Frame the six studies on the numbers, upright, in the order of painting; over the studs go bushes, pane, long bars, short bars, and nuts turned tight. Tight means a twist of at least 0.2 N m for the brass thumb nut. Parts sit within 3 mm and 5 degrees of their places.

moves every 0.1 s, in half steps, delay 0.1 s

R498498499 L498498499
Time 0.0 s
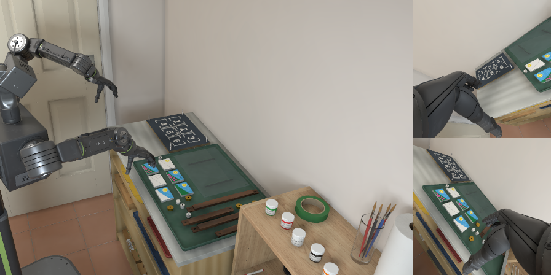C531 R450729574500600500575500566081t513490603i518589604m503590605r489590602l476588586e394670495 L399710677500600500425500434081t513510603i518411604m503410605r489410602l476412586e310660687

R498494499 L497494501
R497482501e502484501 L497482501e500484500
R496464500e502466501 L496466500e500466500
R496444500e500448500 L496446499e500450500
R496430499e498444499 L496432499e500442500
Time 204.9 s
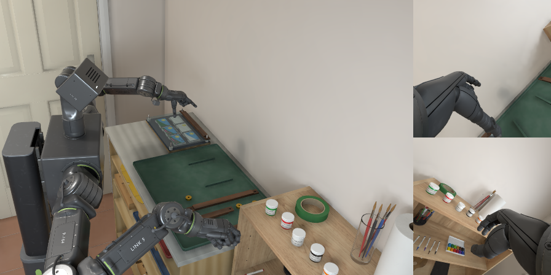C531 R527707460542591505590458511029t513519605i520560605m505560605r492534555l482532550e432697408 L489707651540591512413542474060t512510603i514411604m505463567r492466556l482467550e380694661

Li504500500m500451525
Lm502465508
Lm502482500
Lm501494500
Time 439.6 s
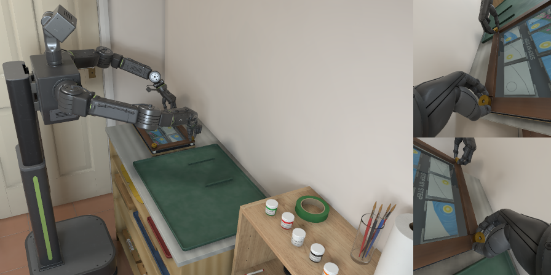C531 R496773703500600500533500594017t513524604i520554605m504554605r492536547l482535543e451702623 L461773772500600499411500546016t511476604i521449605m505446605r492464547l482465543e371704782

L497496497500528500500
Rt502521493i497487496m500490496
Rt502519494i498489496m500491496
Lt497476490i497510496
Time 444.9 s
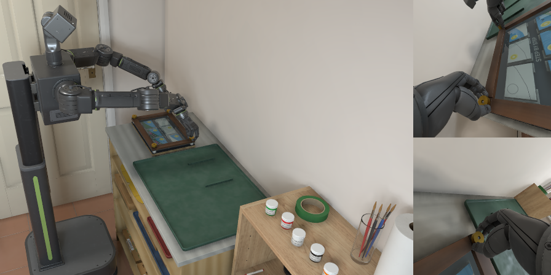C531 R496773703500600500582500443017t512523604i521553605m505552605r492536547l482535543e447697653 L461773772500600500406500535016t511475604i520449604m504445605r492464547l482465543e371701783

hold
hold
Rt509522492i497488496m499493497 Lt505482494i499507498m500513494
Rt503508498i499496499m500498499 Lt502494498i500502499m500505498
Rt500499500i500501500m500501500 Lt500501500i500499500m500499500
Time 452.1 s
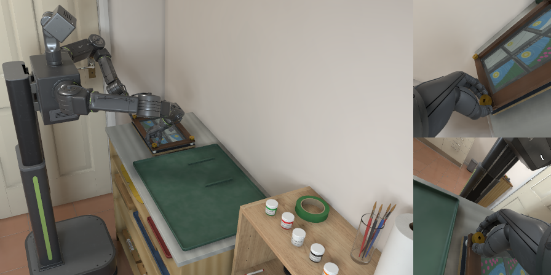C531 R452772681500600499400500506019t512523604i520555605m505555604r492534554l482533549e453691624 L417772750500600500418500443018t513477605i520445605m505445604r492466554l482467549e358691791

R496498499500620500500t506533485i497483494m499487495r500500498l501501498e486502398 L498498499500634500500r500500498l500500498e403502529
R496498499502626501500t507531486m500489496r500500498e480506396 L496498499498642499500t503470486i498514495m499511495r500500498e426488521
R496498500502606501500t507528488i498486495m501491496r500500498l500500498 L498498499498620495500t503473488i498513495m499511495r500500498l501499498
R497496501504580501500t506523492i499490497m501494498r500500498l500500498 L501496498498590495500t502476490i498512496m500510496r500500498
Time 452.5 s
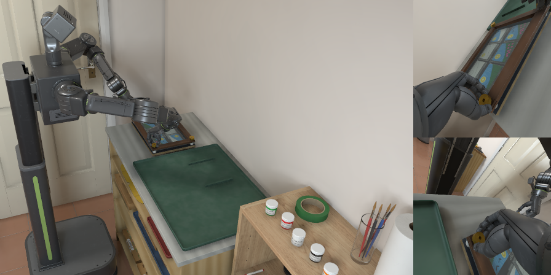C531 R452772681501600499419501559016t510524604i519553605m504552604r492534552l483534547e451691610 L417772750497600501400497502017t513475604i520446605m505445604r492467551l482467546e345691795

R497498501502558501500t506516495i499493498m500497499r500500498 L501496498498564495500t502478491r500500498l500500498
R496498499502546501500t505512497i499495499m500499500r500500498l500500498 L501496496499550497500m501509497l500500498
R496498499502542501500t505509498i499496499m500500501r500501498l500501498e493496478 L499498497500546500500t502478492i498510497r499499498e561430476
R496498499502540501500t504507498i499497499m500501500e493500478 L500498500500542500500t502479492i498509497m500508497l500499499e548448480
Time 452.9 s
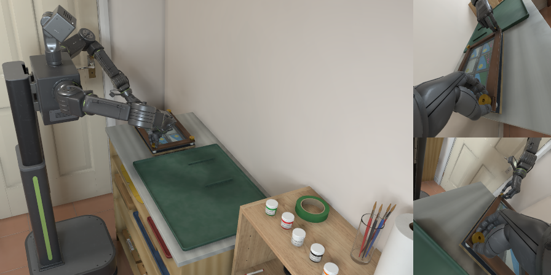C531 R452772681500600500450500587018t511523604i520554605m505553604r492534549l482534544e448689601 L417772750500600500412500548017t513476604i521447604m505445604r492467549l482466544e348681794

R496498499500540500500t504507498i499498499m500501500l500501500e495502479 L502498501503544499500t502480493i498508498m500507497
R496500499500550500500t504508498i499497499m500500499r500501500 L503498499501554498500t502482494i498508498r500499499
R497500501499560497500t505513497i499493498m500497499l500500501e498468495 L501498498500566500500
R497500501498566499500t505521493i498488497m500491497e500464504 L499498497497576501500m501505498r500499499
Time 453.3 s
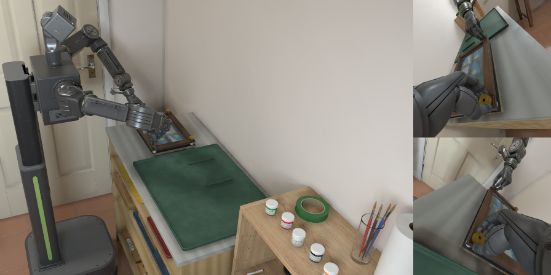C531 R452772681500600500472500596019t512523604i520555605m505555604r492535548l482535544e447688598 L417772750500600501427499568017t515476604i520446605m504446603r492465547l482465543e349684794

R493500502500572500500t506531486i498482494m500486494e494496483 L497496497496584500500
R493500502501582503500t506532485l500500499 L497496497498598499500t498480493i498510497m500506498r500499500
R496500500502596501500t507530487r499501499e474590449 L497498497498610499500
R498498499501612498500t509527489i497487495m499489496 L497498497498626499500t498479492i498511496m500507497
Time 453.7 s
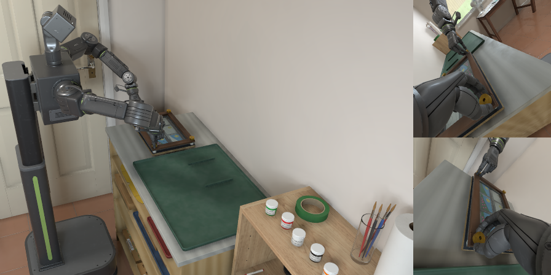C531 R452772681499600498511502599016t508524604i521552605m506554604r492535548l482535544e446691594 L417772751500600501465499594017t515476604i520446605m505446604r492465547l482465543e351693793

R501498498501626496500t511521493i497491497m499492497 L497498497497638501500e605518455
R503498499502636494500t512515496i497494498m499494499 L497498497497638501500
R502498501504638495500t509511497i498494498m500496499r500500499e516558560 L498496495499628502500m500508497e605490444
R500498500504628495500t505508499i499495499m500498500e527534581 L498496495499596502500t500477491i498511496m500509497e580484454
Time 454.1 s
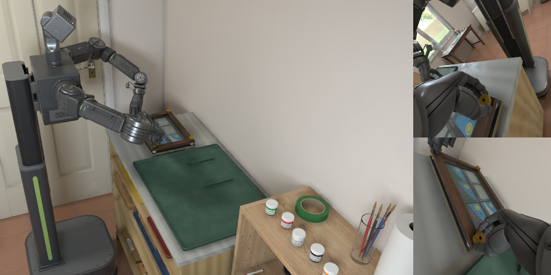C531 R452772681498600498570502571018t513524604i520554605m505553604r491536547l482535543e444704595 L417772751501600500535500594017t513475604i521446605m505445604r492464547l482465543e366695787

R496498505501610496500t502507499i500496499m501500500r501500500e544474615 L497496497501558503500
R497498503500586496500t502508498i500495499r500500501l501500501e547426623 Lm500508497
R500498500499554497500e536420597 Lt499478491m500507497
Rm500497499 L497498497500504500500t499479492i497510497
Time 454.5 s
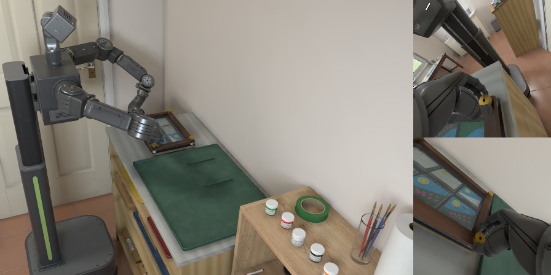C531 R451772682499600501598501521019t511523605i520554605m505555605r492536548l482535543e451697611 L417772751500600500563500577017t514476604i521447605m505446604r492464547l482465543e372693783

Rt506511497i499494498m500495498
Rt506516496i498492498m500494498 Lt499480493i498509497m501507497
Rt505518494i498491497m500494497r500500499l500500499 Lt499481493
Rt504516495i499492498m500494498 Lt499483495i499508497m500506498
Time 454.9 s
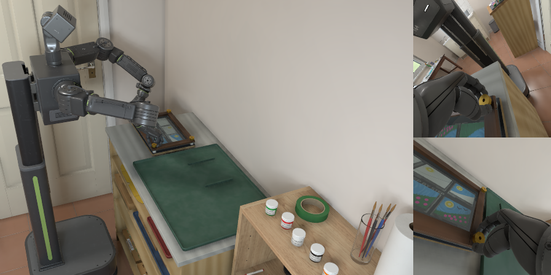C531 R452772681499600500599501514018t513523605i520554605m505554604r491536548l482535544e451694613 L417772751501600499564500577017t513476604i520446605m505446604r492464547l482465543e372693783

R498498499499488497500t501507498i500497499m500498499l500501500 L497496497501488503500t499493498i499503499m500502499
R497498501501470498500t500499500i501500500m500501500r500500501l500500501 L497496497501470503500t500501500i499500500m499500500
R497500501501436498500t500498500i500501500m500502500r500500501 L497498497502438501500i499499500m500499500
R497500501500404500500t500498500i500502500m500502500e482486424 L497498497502406501500t500501500i499498500m500498500e439494537
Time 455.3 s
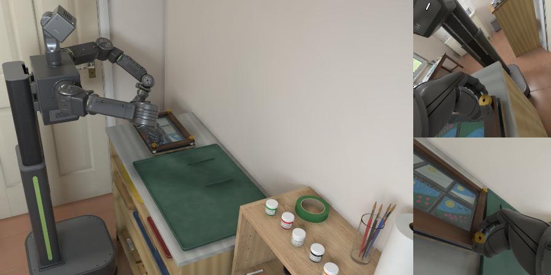C531 R452772681500600500598500522021t513522605i520555605m505555604r491536548l482535544e451693611 L417772751500600500557500582020t513478604i520445605m504445604r492464547l482465543e370693785

R496500499500378500500t500498500i500503500m500502500e473488404 L496498499500380500500t500501500i500498500m500497500
R496498499500364500500t500496500i500504500m500504500e469490407 L496498499500368500500t500503499i500496500m500496500
R497498497502358501500t500497500i500504500r500499501l500500501e472486427 L496498499498364499500m500499500e407490541
R496498499504358501500r500498503e492448482 L498498499498364499500e410490534
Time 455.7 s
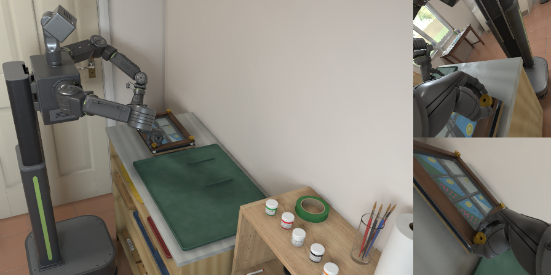C531 R451773681499600498565502576027t513519605i520558605m505558604r491536548l482535544e447691597 L417772750500600501499499600026t513480604i520442605m505441604r492464547l482465543e357690792

R499496502506384500500m500501501r500499502l501498503e505432519 L498498499496386499500t500502500i500499500m500499500r500500501l500500502e425496523
R500492504507414498500m500500501r500500502 L498496499496414499500t500501501i500499500m500498501r500502505l500501503e449498517
R507492503505444498500r500500502l501499503e514424563 L499498497498440499500r500501504l500501505
R509494499501456496500r500499503l500500502e508458540 L499498497498454499500m501499501l500501504
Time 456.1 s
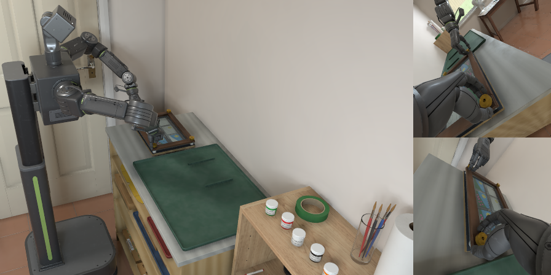C531 R450773681499600499512501599030t513517604i520560605m505560605r492534551l482533546e448684599 L417772751500600501446499584029t513482604i520440605m505441604r492465549l482466545e348690794

R507498498501462498500l500500502e502508505 L499498497500460500500m501499500r500500502l500501503
R501498498501462498500m500501500r500500502 L497498497500462500500l501501502e500476500
R494498498502460501500r500500502l500500502e493570467 L497498497500462500500r500500502l500500501e497486501
R494498498502448501500 L496498494500452500500r500500502l500500501e476524508
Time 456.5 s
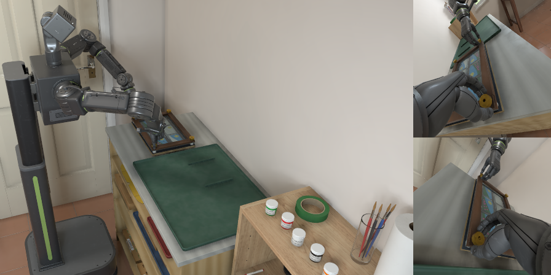C531 R452772682500600499490501599030t513517604i520560605m505560605r492534554l482533549e448680603 L417772751500600500428500569030t513482604i520440605m505439605r492466553l482467549e347686795

R494498498502432501500e497554480 L498500495500438500500l500500501e456558509
R496498499502418501500e503564510 L499498497500422500500r500500502e465552508
R498498499500402500500 L500498504501404498500e461580502
R497498501500384500500 L502496505501386496500
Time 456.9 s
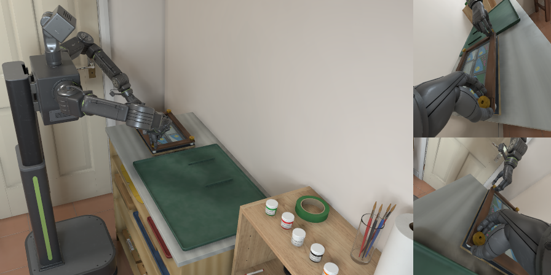C531 R451772681500600500453500588031t513517604i520560605m505561605r492534555l482533550e448693601 L416772750498600500408498539030t513482604i520440605m506439605r492466555l482467550e341693796

R498498499500370500500e521532585 L502496505501372496500
R496498499502362501500e523516607 L502496505501362496500e544564480
R496498499501372503500 L502496501501370496500e571544476
R498498499499388502500e514488604 L501496498501388496500e591508475
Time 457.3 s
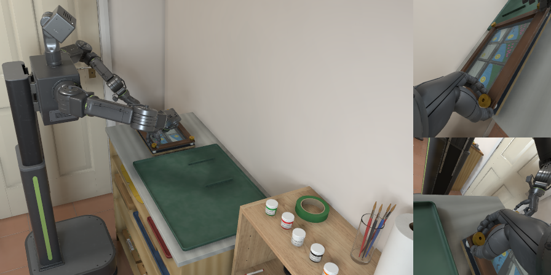C531 R451772681500600500408500538031t513517604i520560605m505561605r492534555l482533550e451696614 L417772750498600499404498473030t513482604i520439605m506439605r492466555l482467550e344705794

R498498499500410500500e510476592 L500498496503412497500e608456475
R500498500499442497500 L498498499503444499500e590444477
hold
R499498497498488499500
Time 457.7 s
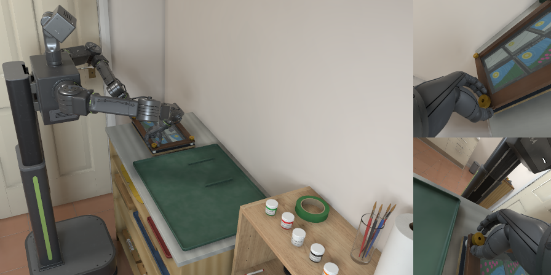C531 R451772681500600501400500493031t513517604i520560605m505561605r492534555l482533550e452693625 L417772750501600499426500433030t513482604i520439605m506439605r492466555l482467550e357699791

hold
hold
hold
hold
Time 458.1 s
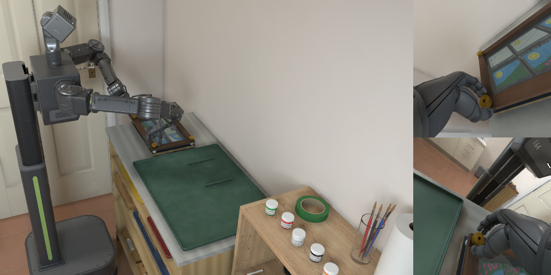C531 R451772681500600500401500490031t513517604i520560605m505561605r492534555l482533550e452693626 L417772751500600500427500431030t513482604i520439605m506439605r492466555l482467550e358698791

hold
R499500497
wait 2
R499500497500504500500t500504500i500496500m500496500 L498498499500504500500t500496500i500503500m500503500
R499500497500508500500t500505500i500495500m500494500 L498498499500508500500t500495500i500504500m500504500
R499498497500514500500t500505500i500495500 L498498499500512500500t500495500i500504500m500504500
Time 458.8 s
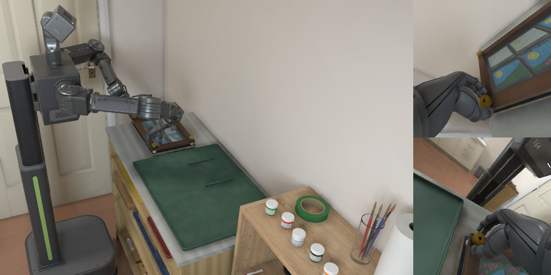C531 R451772681500600500400500491025t513520605i520557605m505558606r492534555l482533550e452693626 L417772751500600500426500432025t513480604i520442605m506441605r492466555l482467550e358698791

R498498499501518498500t500501500i500499500m500498500 L498498499500516500500t500496500i500504500m500505500
R498498499501528498500t501508498i499497499m500497498r500500499l500500499 L498498499500526500500t500493498m500502499r500500499l500500499
R498498499500542500500t502520493i498491497m500492496r500500498l500500498 L500500500501542498500t501482494i499507498m499507497r500500498l501500498e471482515
R498500499500572500500t504532486i498485494m499486493r500500497l501500498e496494449 L500500500500578500500t503472489i498511496m499511495
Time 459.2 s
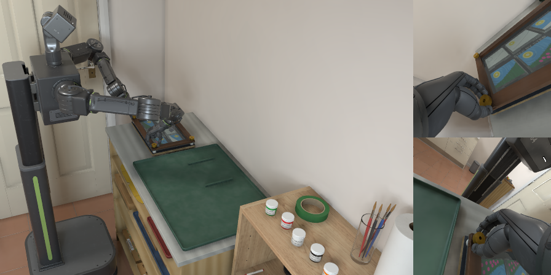C531 R452772681500600500400500502020t513522604i520555605m505555605r492534555l482533550e452693624 L417772750499600500420499440020t513477604i520445605m506444605r492466555l482467550e356697791

R498498499500600500500t504532486i498485495m499486494l501500498 L500500500500610500500t503470486i498513495m499513494r500500498l501500498e431468525
R497498501500622500500t504532485i498484494m499485493r500500498l501501498 L497498501500634500500t503469485r500500498l501500498e422470524
R497498501502626501500t504529487i498486495m500486494r500500498 L497498501498642499500t502470486r500500498e438476517
R499498502502606501500r500500498l500500498e481494420 L500496500497620497500r500500498l500500498
